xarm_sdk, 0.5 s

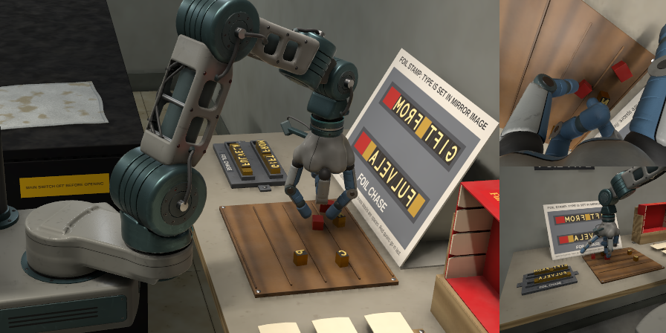R 522 50 36, 0 0 -100, 95 -30 0, 25, tips 0 -22 158, 125 0 136, 0 22 157, 24 0 98. Base. Camera -18 -1222 758, 27 87 -42, 96 -28 5
arm.set_servo_cartesian([521.6, 49.9, 36.4, -179.8, 0.1, 72.3])
arm.set_gripper_position(135)
arm.move_thumb(0.0, -22.0, 157.9)
arm.move_index(125.4, 0.0, 136.3)
arm.move_middle(0.0, 22.5, 157.3)
arm.move_ring(23.5, 0.0, 98.4)
base.move(0.0, 0.0, 0.0)

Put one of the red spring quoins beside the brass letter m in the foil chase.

arm.set_servo_cartesian([521.9, 50.1, 24.2, -179.9, 0.1, 72.3])
arm.set_gripper_position(133)
arm.move_thumb(0.0, -21.9, 157.9)
arm.move_index(126.2, 0.0, 135.3)
arm.move_middle(0.0, 22.5, 157.8)
